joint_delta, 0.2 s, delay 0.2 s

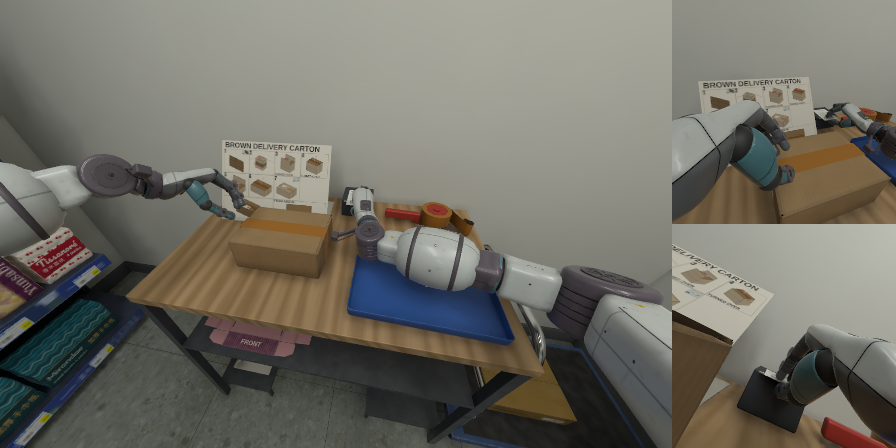R joints 88 38 -81 97 -29 -63 104, 931 -121 80, 81 -1 -58, 58 -13 81, 7, tips 22 45 153, 30 70 155, 6 75 154. L joints 115 70 -91 104 109 -32 17, 758 251 189, 0 -59 -81, -95 25 -18, 27, tips 21 -34 153, 30 -82 155, 6 -82 154. Torso joints 430. Base. Camera 225 -5 536, 79 -4 -61, -6 -100 0

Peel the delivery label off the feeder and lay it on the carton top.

R500500500499501501500493t501513496i500490496m500495499 Lt500500500 B500500500
